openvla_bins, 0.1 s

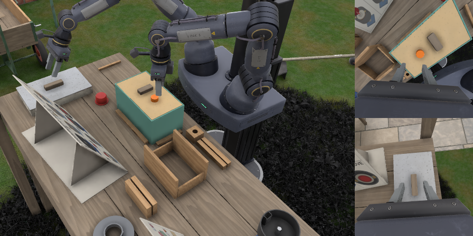R -516 -196 1475, -42 81 41, -60 -58 55, 50. L -63 -109 1292, -4 71 71, 12 -70 71, 44. Base. Camera 1049, 4 -71 -71

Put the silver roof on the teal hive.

128 132 131 128 128 128 117 140 138 118 129 118 118 102 128 128 128
